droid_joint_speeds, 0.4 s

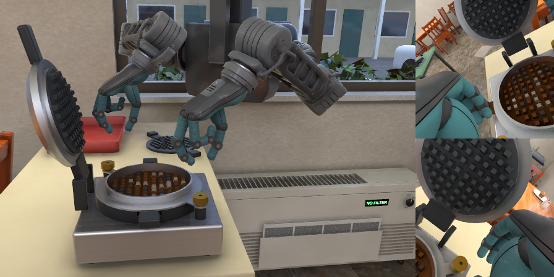R joints 100 -10 -94 42 65 -101 98, 665 28 1043, 0 1 -100, 63 -78 -1, 25, tips 15 29 123, 23 69 125, 6 69 124, -10 40 65. L joints 77 29 -43 54 71 -80 -26, 730 266 1038, 0 0 -100, -77 64 0, 27, tips 15 -28 123, 24 -70 125, 6 -71 124, -10 -40 65. Torso joints 279. Base. Camera 1285 556 1261, -85 -43 -29, -45 89 2

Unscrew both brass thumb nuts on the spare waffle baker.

[-0.15, -0.19, -0.05, -0.41, -0.09, 0.18, -0.10, 0.58, 0.000, 0.000, 0.000, 0.000, 0.000, 0.000, 0.000, 0.000, 0.000, 0.000, 0.000, 0.000, -0.08, -0.03, 0.02, -0.15, 0.01, 0.11, -0.19, 0.58, 0.000, 0.000, 0.000, 0.000, 0.000, 0.000, 0.000, 0.000, 0.000, 0.000, 0.000, 0.000, 0.001, 0.000, 0.000, 0.000]
